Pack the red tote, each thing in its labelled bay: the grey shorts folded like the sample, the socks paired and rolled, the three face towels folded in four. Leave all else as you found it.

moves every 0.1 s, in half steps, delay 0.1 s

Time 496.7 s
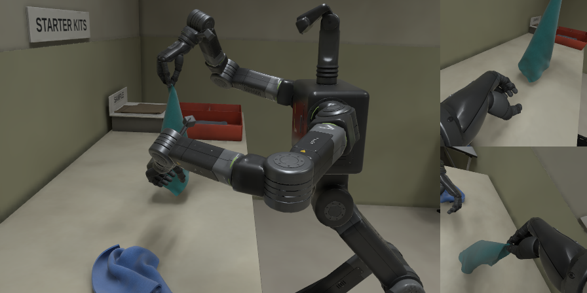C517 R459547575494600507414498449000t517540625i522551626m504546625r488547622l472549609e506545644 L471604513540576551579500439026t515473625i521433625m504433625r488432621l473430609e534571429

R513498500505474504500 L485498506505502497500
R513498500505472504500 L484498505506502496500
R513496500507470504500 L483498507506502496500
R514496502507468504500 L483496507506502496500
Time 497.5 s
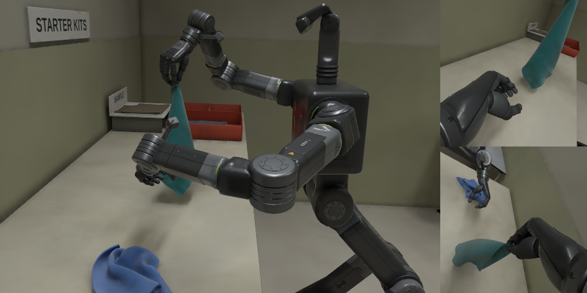C517 R462546575485598511437499422000t517540625i522551626m504546624r488547622l472549609e506547646 L464604514545570555577500437026t515473625i521433625m504433625r488432621l473430609e528575434

R515496501504466508500 L482496509506502496500
R515498501502468507500 L485498508506502496500
R515498501502468507500e503510509 L485498508506502494500
R515496501501468509500e503506509 L482498509506502496500e479504520
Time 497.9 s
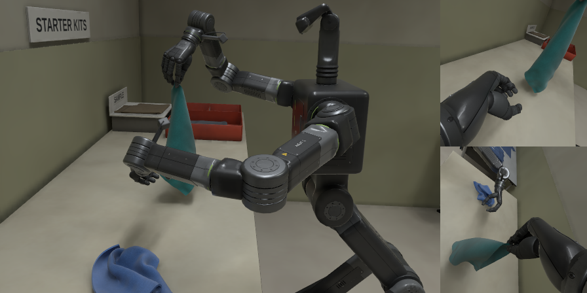C517 R465546575478597509458499409000t516540625i522551626m504546624r488547622l472549609e506549646 L460604516549566557576500435026t515473625i521433625m504433625r488432621l473430609e524576437

R515496501501468509500 L482498509506502496500e478502522
R515496501501468509500 L482498511506502496500e480500523
R514500502502468507500 L482500511506502496500
R514500502502468507500 L479500514506502496500
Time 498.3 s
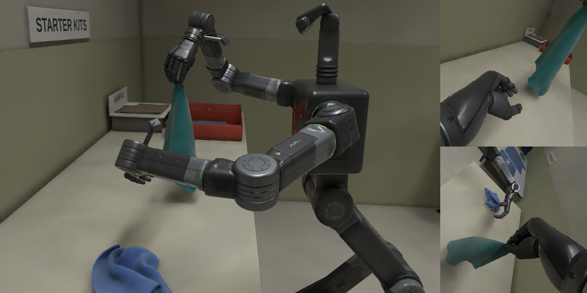C517 R467546574471596505478499402000t516540625i522551626m504546624r488547622l472549609e507551648 L457603517552562559575500434026t515473625i521433625m504433625r488432621l473430609e520577441

R514496502502468507500 L478498516506502496500
R515496501501468509500 L480500517506500496500
R513498500501468509500 L482498517506500496500
R513498500499466508500 L482498517506500496500
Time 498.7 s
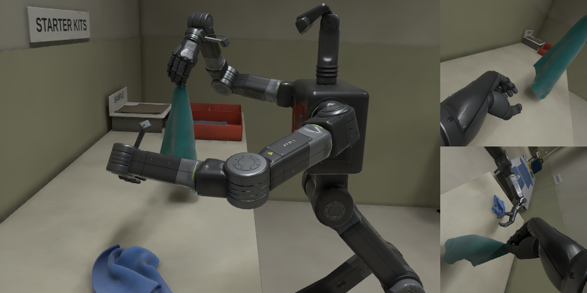C517 R469546574466594500499499400000t516539625i522551626m504546624r488547622l472549609e507553648 L452604520555558561575500433026t515473625i521433625m504433625r488432621l473430609e516578446

R512498502500466506500 L484498518504502495500
R510498501498468506500 L483498520504502495500
R510500501498470506500 L483498520503502497500
R510500501498470506500 L484498518505500497500
